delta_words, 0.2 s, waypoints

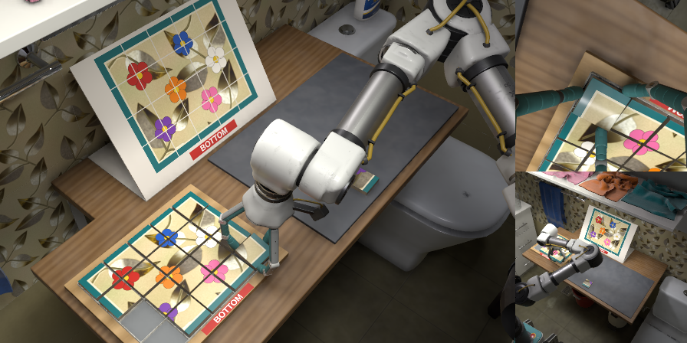R 2 826 555, -13 99 11, -66 -1 -75, 55, tips 0 -31 199, 30 18 199, -31 18 199. Base. Camera 859, 1 74 67, 100 -1 0

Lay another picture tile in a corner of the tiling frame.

R right 1 down 2 close 15t500501500i498499500m503500500 B500500500
